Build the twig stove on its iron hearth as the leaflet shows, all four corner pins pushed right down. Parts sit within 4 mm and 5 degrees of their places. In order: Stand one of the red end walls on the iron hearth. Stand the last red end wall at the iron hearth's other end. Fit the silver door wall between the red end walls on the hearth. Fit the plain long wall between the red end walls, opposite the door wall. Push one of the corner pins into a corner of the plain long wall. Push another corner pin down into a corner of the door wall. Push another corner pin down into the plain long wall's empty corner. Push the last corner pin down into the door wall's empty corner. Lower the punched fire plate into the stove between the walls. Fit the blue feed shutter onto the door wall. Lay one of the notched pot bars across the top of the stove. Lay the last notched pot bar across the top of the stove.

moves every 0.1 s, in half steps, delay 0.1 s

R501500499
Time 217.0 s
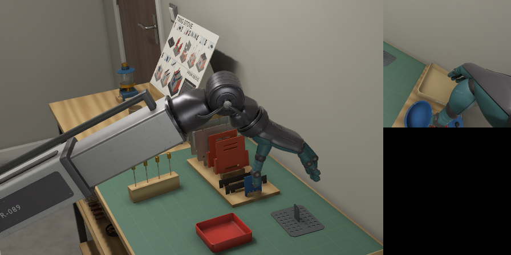C523 R530652533500600500599500517093t515490622i521603619m504605623r487605619l472601598e480613524

hold
Ri501500500r500493502l500498501
Ri502500500m501500500r500464501l501481507
Rm502500500r501442485l504457503
Rm502500500r503440464l509440482
Ri501500500r504463462l509453467
Rr503485473l507476471
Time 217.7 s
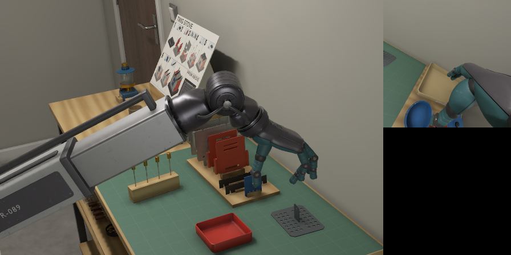C523 R530652533500600500599500517093t515490622i523603619m506605623r490539598l477546595e480613524

Rr501496488l502494488
Rr500499495l501499498
R500496500l501499497
R500484500r500499498l502499497e500484500
R501470499e500468500
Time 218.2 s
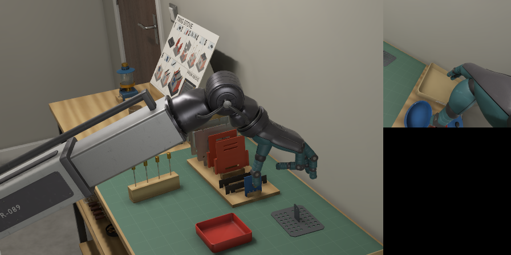C523 R530652533500600500599500517093t515490622i524603619m506605623r491532579l481533573e480611524

R503458500r500500499l501500499e503456500
R501448499e503450500
R501440499e501442499
R501448499e500448500
R501458499e500458500
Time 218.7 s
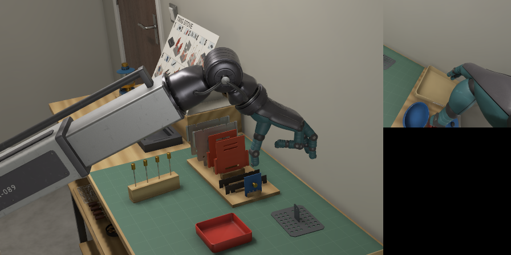C523 R530639533500600500599500517093t515490622i524603619m506605623r491531579l481532571e480600524

R501462499e500462500
R501460499e500460500
R503464500e500462500
R503476500e499472501
R500490500
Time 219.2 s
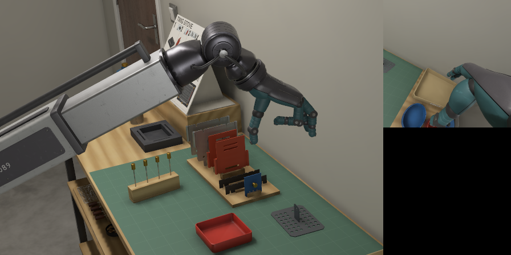C523 R530627533500600500599500517093t515490622i524603619m506605623r491532579l481532571e480587524

hold
hold
hold
hold
B501503502
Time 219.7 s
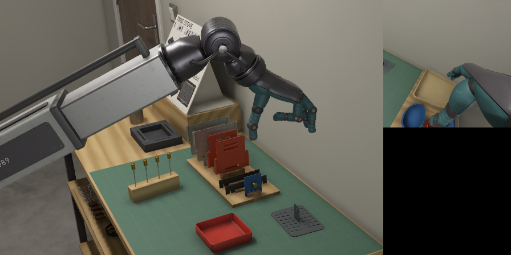C523 R530627533500600500599500517093t515490622i524603619m506605623r491532579l481532571e480587524

B503509508
B506518517
B509528525
B512536532
B514543539
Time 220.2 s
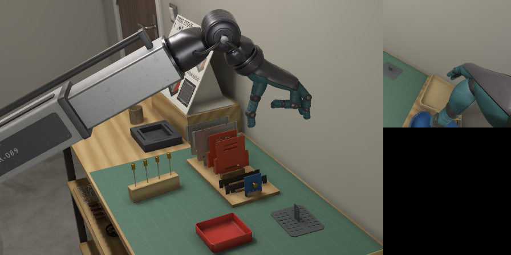C523 R530627560500600500597500524093t515490622i524603619m506605623r491532579l481532571e481587547

B516550545
B517555550
B518560554
B519563556
B520564557
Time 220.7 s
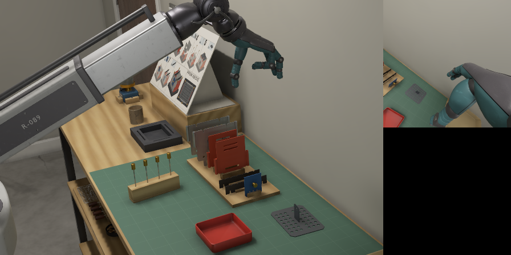C523 R524627621500600500591500541093t515490622i524603619m506605623r491532579l481532571e479587594

B519564558
B519563557
B518560554
B517556550
B516551546
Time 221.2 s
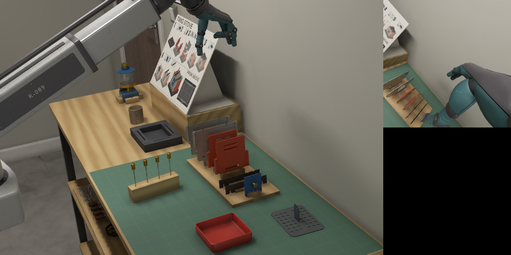C523 R501627695500600499581500559093t515490622i524603619m506605623r491532579l481532571e463587659

B514544540
B512536533
B509528525
B507520518
B504510509
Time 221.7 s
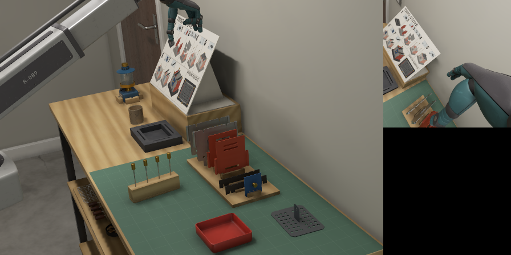C523 R479627738500600500572500569093t515490622i524603619m506605623r491532579l481532571e443587702

hold
R504500496
hold
hold
R504506499500504500500t500502500i500499500m500498500
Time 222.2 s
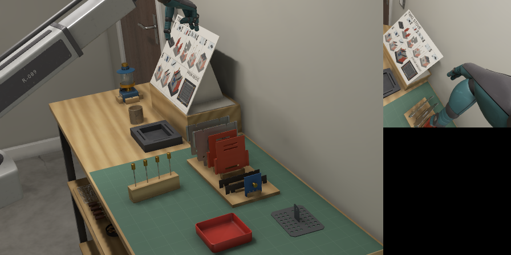C523 R478627739500600500572500570093t515490622i524603619m506605623r491532579l481532571e443587704

R507514493500510500500t500505500i500496501m500495500
R511526489500520500500t500508500i500493502m500492500
R514538486501530499500t500510500i500491503m500490500
R518550482503540500500t500511500i500491503m500489500
R523560477503548500500t500511500i500491502m500489500
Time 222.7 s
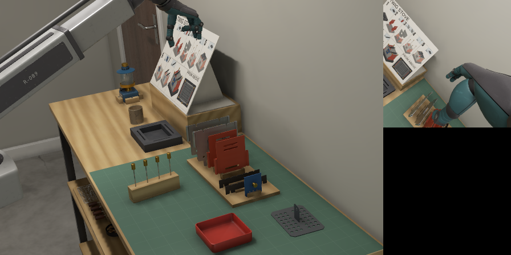C523 R482635736500600501586499551077t515502622i524593622m506593623r491532579l481532571e441595704

R525566474501552499500t500511500i500491501m500489500
R524568473501552499500t500509500i500491500m500489500
R525566474501552499500t500507500i500490500m500489500
R525566474501554499500t500505500i500490500m500489500
R524568473501554499500t500505500i500489500m500489500
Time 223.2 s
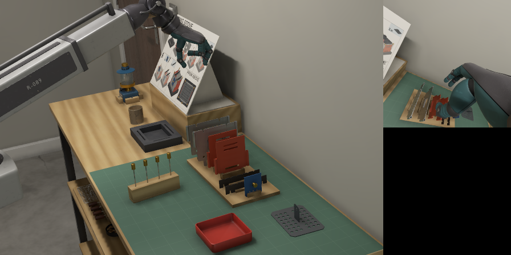C523 R487652729502600503600498509049t515514622i524580623m506577623r491532579l481532571e440608706

R524568473500554500500t500506500i500489500m500495500
R525568474500552500500t500507500i500494500m500495500
R525568474501552499500t500507500i500496500
R525568474503554500500t500503500
R525566474503554500500t500505500
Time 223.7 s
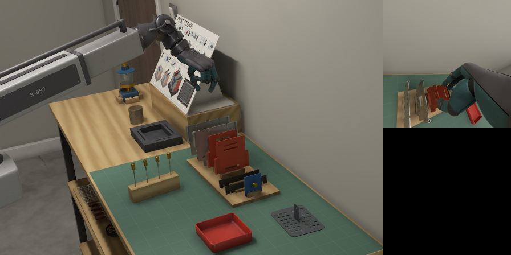C523 R494671722504600504591498459029t515523622i524568623m506568623r491532579l481532571e445624712

R524566473500552500500t500504499i500498499m500498499r500500499
R523566474500552500500t500510497i499495499m500495498r500499496l501500497
R524566476503552500500t500502500i500501500m501500500r500500499l501500500
R524564476503550500500m500502501
R521554479500544500500
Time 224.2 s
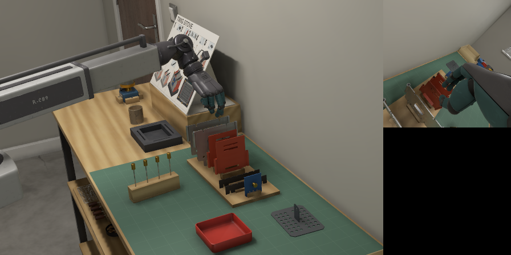C523 R500689715506600504560500420020t515530621i523565623m506565622r491531577l482532570e457639718

R517542483500534500500i500501500
R511530489500522500500
R506516494500514500500
R503506497
hold
